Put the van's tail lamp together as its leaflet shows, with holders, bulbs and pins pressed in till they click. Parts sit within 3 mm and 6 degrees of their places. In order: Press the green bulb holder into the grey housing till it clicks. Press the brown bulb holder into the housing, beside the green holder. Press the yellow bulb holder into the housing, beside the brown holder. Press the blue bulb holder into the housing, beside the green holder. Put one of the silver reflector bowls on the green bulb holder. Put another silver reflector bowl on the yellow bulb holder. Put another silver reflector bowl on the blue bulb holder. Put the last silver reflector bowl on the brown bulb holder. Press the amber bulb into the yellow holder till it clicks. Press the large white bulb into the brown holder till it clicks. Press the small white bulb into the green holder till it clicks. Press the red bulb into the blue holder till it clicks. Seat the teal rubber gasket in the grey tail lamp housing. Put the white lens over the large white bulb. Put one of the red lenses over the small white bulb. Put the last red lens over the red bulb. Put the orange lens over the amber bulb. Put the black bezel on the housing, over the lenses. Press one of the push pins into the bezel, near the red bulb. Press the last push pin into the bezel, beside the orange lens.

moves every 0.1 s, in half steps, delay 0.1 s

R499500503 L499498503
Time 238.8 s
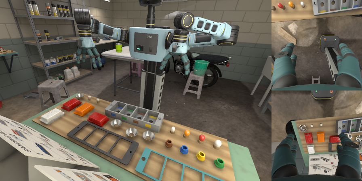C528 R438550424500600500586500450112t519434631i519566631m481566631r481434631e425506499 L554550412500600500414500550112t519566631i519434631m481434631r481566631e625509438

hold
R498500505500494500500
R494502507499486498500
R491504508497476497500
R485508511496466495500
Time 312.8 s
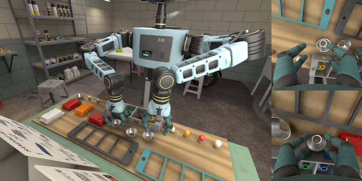C528 R481607370500600500402500521037t519473631i519527631m481526631r481474631e439539433 L526594350500600500402500521053t519534631i519465631m481465631r481535631e596513366

R504418509500498500500
R508404516500494500500
R515420522500474500500r500502500
R516450524500454500500
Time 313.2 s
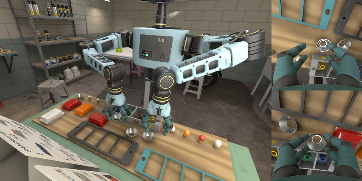C528 R482596371500600500402500520037t519473631i519527631m481526631r481473631e437534433 L526594350500600500402500521053t519534631i519465631m481465631r481535631e596513366

R516476525502440499500
R517488527502434499500
R521494530501432502500
R523498534500430500500
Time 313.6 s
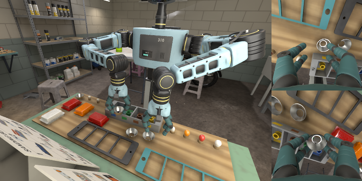C528 R485590375500600500401500490037t519473631i519527631m481526631r481473631e435532434 L526594350500600500402500521053t519534631i519465631m481465631r481535631e596513366

R524500537500430500500
R524500537502432499500
R523500535500432500500
R523502534500432500500
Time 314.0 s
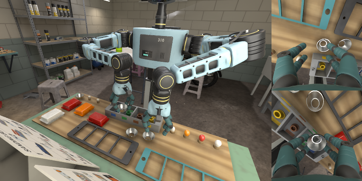C528 R489590380500600499413500451037t519473631i519527631m481526631r481474631e434531435 L526594350500600500402500521053t519534631i519465631m481465631r481535631e596513366

R522502532500432500500t500502500i500498500m500498500
R520502533502432499500r500502500
R519504531502434499500
R517506527500442500500i500498500m500498500
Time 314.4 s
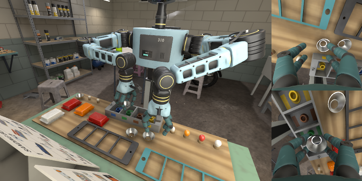C528 R492590386500600499439500421034t519475631i519525631m481525631r481475631e434531435 L526594350500600500402500521053t519534631i519465631m481465631r481535631e596513366

R516512524500460500500t500501500
R513518518
R508516512
hold
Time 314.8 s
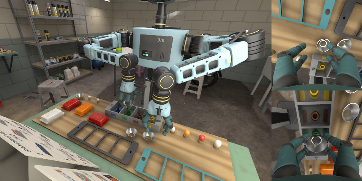C528 R495592390500600500462500408034t519475631i519525631m481524631r481475631e434532435 L526594350500600500402500521053t519534631i519465631m481465631r481535631e596513366

hold
Ri500499500m500499500
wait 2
Rm500499500r500501500
hold
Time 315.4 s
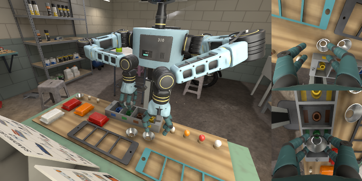C528 R495593390500600500462500407034t519475631i519525631m481524631r481475631e434532435 L526594350500600500402500521053t519534631i519465631m481465631r481535631e596513366

Ri500500499
Rr500500499
Rm500500499
Ri500499500m500499500r500501500
Ri500498500
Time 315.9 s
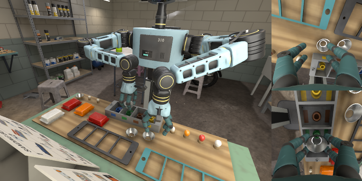C528 R495593390500600500462500407034t519475631i519525631m481524631r481475630e434532435 L526594350500600500402500521053t519534631i519465631m481465631r481535631e596513366

Rm500498500r500502500
R499508503498500496500
R499522503496498491500
R499534503495498489500
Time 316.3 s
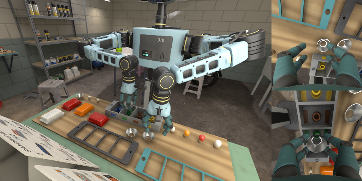C528 R495594390501600500462500407034t519475631i519525631m481524631r481475631e434532435 L526594350500600500402500521053t519534631i519465631m481465631r481535631e596513366

R499538503r500501500
R499536503
R499532503
R501528502i500499500
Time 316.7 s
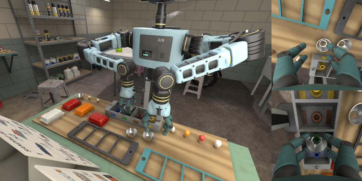C528 R495600390505600498463500407034t519475631i519525631m481524631r481475631e432536438 L526594350500600500402500521053t519534631i519465631m481465631r481535631e596513366

R501524502
R501518502m500499500
R499510503
hold
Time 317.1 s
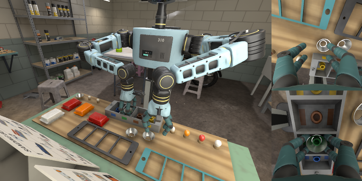C528 R495604390505600498463500407034t519475631i519525631m481524631r481475631e433538438 L526594350500600500402500521053t519534631i519465631m481465631r481535631e596513366

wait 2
Ri500499500m500499500r500501500
Ri500499500m500499500r500500499
Rt500499500i500501500m500501500r500499500
Rt500496500i500503500m500503500r500496500
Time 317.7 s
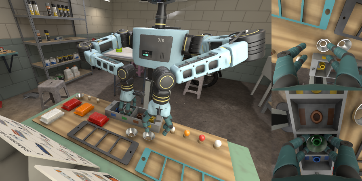C528 R495605390505600498463500407034t519475631i519525631m481524631r481475631e433538438 L526594350500600500402500521053t519534631i519465631m481465631r481535631e596513366

Rt500495500i500505500m500505500r500495500
Ri500504500
Rm500504500
R501500502
Rm500504500r500498500
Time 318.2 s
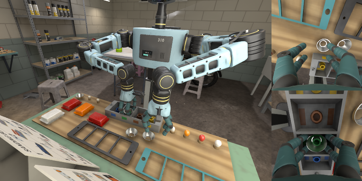C528 R495605390505600498463500407043t519470631i519529631m481528631r481472631e433538438 L526594350500600500402500521053t519534631i519465631m481465631r481535631e596513366

Rr500497501
Rm500504500
Rm500505500
Rr500496500
Rm500506500
hold
R501496502t500499500m500507500 L495494504
R501488502r500495501 L488486508
R501478502m500507501 L476482514
R499468503m500506501r500495501 L463488520
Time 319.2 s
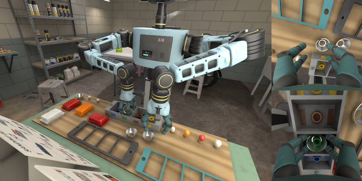C528 R495604390505600498463500407044t519470631i519530631m481532631r481469631e433538438 L525593350500600500402500521053t519534631i519465631m481465631r481535631e596512366

R488454508500504500500t500496500i500505500m500504500r500496500 L463500520
R468436517500510500500m500501500r500498499 L474510515
R442436532500518500500m500499500 L488512508
R415456545501526502500e441468572 L496508506
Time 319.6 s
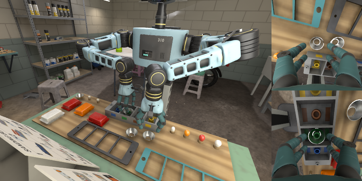C528 R492595391505600497460499408051t519466631i519533631m481536631r481465631e431534439 L520593353501600500402501521053t519534631i519465631m481465631r481535631e591512365

R396480556503532501500 L500504504
R385494561504536503500
R382498563504536503500
R382500563504536503500
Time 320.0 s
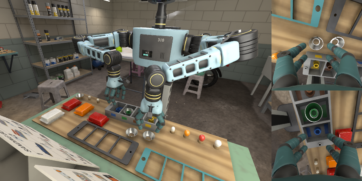C528 R475591400504600496444500417052t519466631i519534631m481535631r481465631e420530454 L519594353500600500402500521053t519534631i519465631m481465631r481535631e590513365

R382500565504536503500
R382500565505536502500
R382500565504536503500
R382500563504536503500
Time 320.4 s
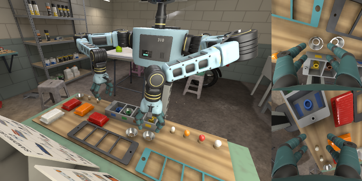C528 R456591410503600497428500430052t519466631i519534631m481535631r481465631e414529474 L519594353500600500402500521053t519534631i519465631m481465631r481535631e590513365

R382500563504536503500
R382498563504538503500
R382498563504536503500
R383498562504536503500
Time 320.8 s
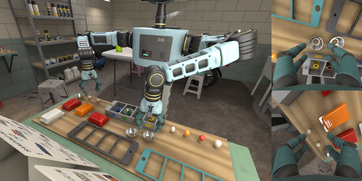C528 R438591419502600498417501445052t519466631i519534631m481535631r481465631e414526493 L519594353500600500402500521053t519534631i519465631m481465631r481535631e590513365

R389500559504534503500
R401502553504532503500
R425508542502526504500
R453516527502516504500
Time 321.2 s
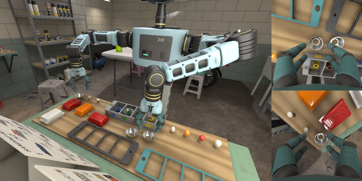C528 R417592430501600499407501464052t519466631i519534631m481535631r481465631e416524505 L519594353500600500402500521053t519534631i519465631m481465631r481535631e590513365

R476518516
hold
hold
hold
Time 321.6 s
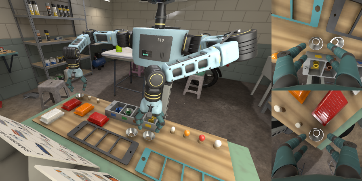C528 R412594433500600500405500469052t519466631i519534631m481535631r481465631e417524508 L519594353500600500402500521053t519534631i519465631m481465631r481535631e590513365

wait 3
R506498499 L504500500
L506500499
hold
hold
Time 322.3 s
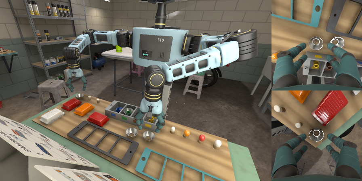C528 R413594432500600500405500469052t519466631i519534631m481535631r481465631e417524508 L519594353500600500402500521053t519534631i519465631m481465631r481535631e590513365

hold
hold
L504516498
L505534496
L505554496
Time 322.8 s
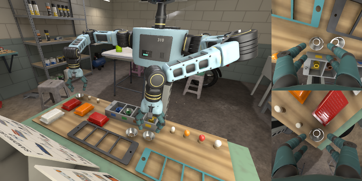C528 R413594432500600500405500469052t519466631i519534631m481535631r481465631e417524508 L520594353500600500402500521053t519534631i519465631m481465631r481535631e591513365

L505564497
L504556500
L504542500
L503524501
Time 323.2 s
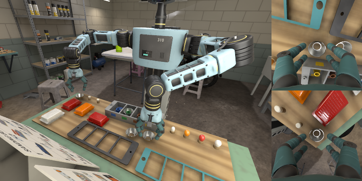C528 R413594432500600500405500469052t519466631i519534631m481535631r481465631e417524508 L520604352501600500402501521053t519534631i519465631m481465631r481535631e589518365

R503498501
hold
Lt500495500i500505500m500505500r500495500
hold
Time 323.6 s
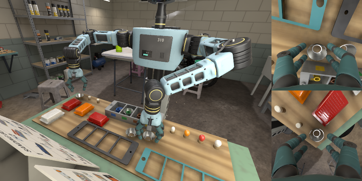C528 R413594432500600500405500469052t519466631i519534631m481535631r481465631e417524508 L520607352501600500402500521053t519534631i519465631m481465631r481535631e588520365

Lt500495500i500505500m500505500r500495500
Lt500495500i500505500m500505500r500495500
Lt500496500i500505500m500505500r500495500
Lt500498499i500503499m500503499r500498499
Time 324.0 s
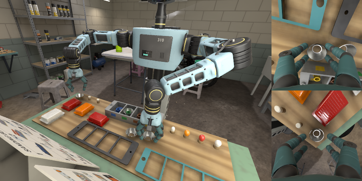C528 R413594432500600500405500469052t519466631i519534631m481535631r481465631e417524508 L520607352500600500402500521042t519528631i519470631m481470631r481530631e588520365

Lt500498499i500503499m500503499r500497499
hold
hold
Lr500498500
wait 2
L503476501
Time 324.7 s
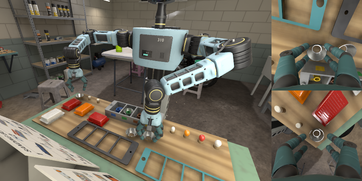C528 R413594432500600500405500469052t519466631i519534631m481535631r481465631e417524508 L520607352500600500402500521036t519526631i519473631m481473631r481527631e588520365

L504452503
L504420509e518456505
L504406518501506502500
L507420523500524500500
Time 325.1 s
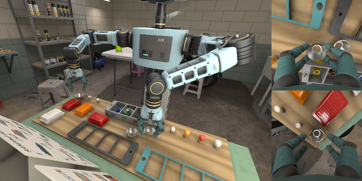C528 R413594432500600500405500469052t519466631i519534631m481535631r481465631e417524508 L520599353500600500402500521036t519526631i519473631m481473631r481527631e590516365

L507450523500544500500
L507476523500558500500
L508486525502564499500
L509492529502568499500
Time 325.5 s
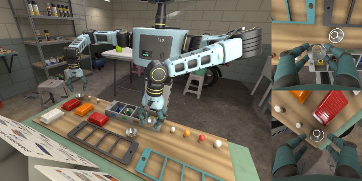C528 R413594432500600500405500469052t519466631i519534631m481535631r481465631e417524508 L521590356500600499410500544036t519526631i519473631m481473631r481527631e593511366

L508496531500568500500
L509500533500568500500
L508500536500566500500e503496501
L510500535500566500500
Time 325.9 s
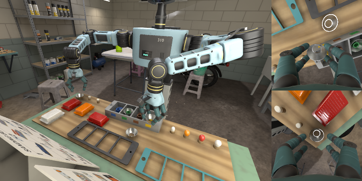C528 R413594432500600500405500469052t519466631i519534631m481535631r481465631e417524508 L522590361500600500431500572036t519526631i519473631m481473631r481527631e595511366

L510500535500566500500
L510502535502568499500
L508502536502568499500
L509502533500566500500
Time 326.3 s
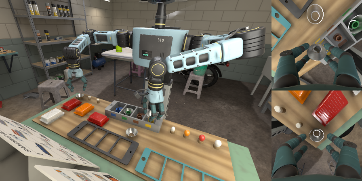C528 R413594432500600500405500469052t519466631i519534631m481535631r481465631e417524508 L523590367500600499464500593036t519526631i519473631m481473631r481527631e596511366

L509502533500566500500
L508502531500566500500
L507502530502566499500
L508502527500564500500e498496501
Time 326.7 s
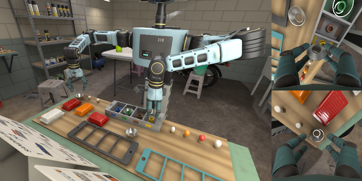C528 R413594432500600500405500469052t519466631i519534631m481535631r481465631e417524508 L524590373500600499507501600036t519526631i519473631m481473631r481527631e597511366

L508506527500556500500
L507512523500538500500
L505518520
L506516513
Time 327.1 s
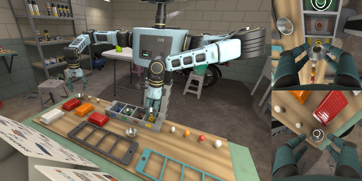C528 R413594432500600500405500469052t519466631i519534631m481535631r481465631e417524508 L525592377500600499536501593036t519526631i519473631m481473631r481527631e597511366

hold
hold
L503500501
hold
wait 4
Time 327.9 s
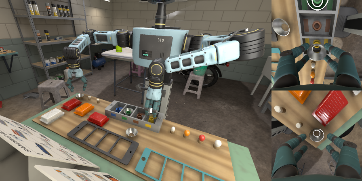C528 R413594432500600500405500469052t519466631i519534631m481535631r481465631e417524508 L525593378500600500537500593036t519526631i519473631m481473631r481527631e596512366

L501518502500502500500
L500534500
L501544502
L501540502
L503534501
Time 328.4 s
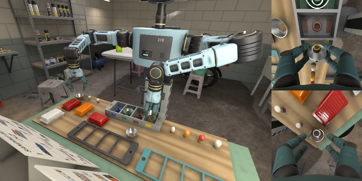C528 R413594432500600500405500469052t519466631i519534631m481535631r481465631e417524508 L525598378500600500538500592036t519526631i519473631m481473631r481527631e595514365

L503530501
L503520501
hold
hold
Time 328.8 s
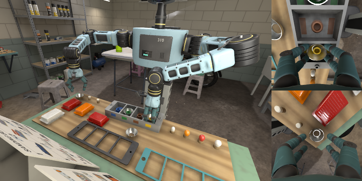C528 R413594432500600500405500469052t519466631i519534631m481535631r481465631e417524508 L525603378500600500538500592036t519526631i519473631m481473631r481527631e593517365

hold
Lt500499500i500501500
Lm500501500r500499500
Lt500501500i500499500m500499500r500501500
Lt500503500i500497500m500497500r500503500
hold
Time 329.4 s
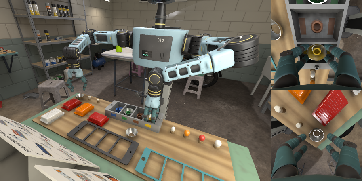C528 R413594432500600500405500469052t519466631i519534631m481535631r481465631e417524508 L525604378500600500538500592038t519527631i519473631m481472631r481528631e593517365

Lt500502500
Lt500502500
Li500499500
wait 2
R503514501 L503478501
R503534501 L502456499500498500500t500505500i500495500m500495500r500505500
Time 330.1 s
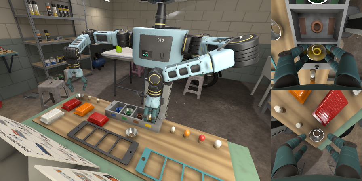C528 R413594432500600500405500469052t519466631i519534631m481535631r481465631e417524508 L525604378500600500538500592044t519530631i519470631m481470631r481530631e593517365

R503552501 L494440492500490500500
R503560501 L486440485500480500500
R504552503 L482454480500464500500
R501538502t500505500i500495500m500495500r500505500 L480470476500450500500e483484501
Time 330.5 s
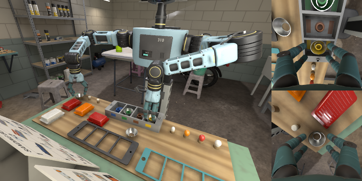C528 R413603432500600500405500469052t519466631i519534631m481535631r481465631e416526506 L523594376500600500532500595052t519535631i519466631m481466631r481534631e595514365

R503522501 L479484475500440500500
Rt500505500i500495500m500495499r500505500 L476492474501436502500
Rt500505500i500495500m500495499r500505500 L476496472501434502500
Rt500504500i500495500m500495500r500505500 L475496470498434501500
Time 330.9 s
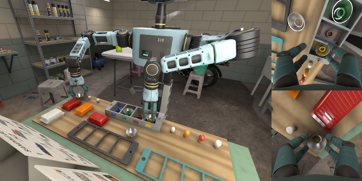C528 R413607432500600500405500469042t519471631i519530631m481530631r481470631e416526505 L519592372500600500498500600053t519535631i519466631m481466631r481535631e592512366

Rt500501500i500499500m500499500r500501500 L474498468498434501500
Ri500498500m500498500r500502500 L472498469498436501500
L472498469500436500500
Rt500501500 L472496469498436501500
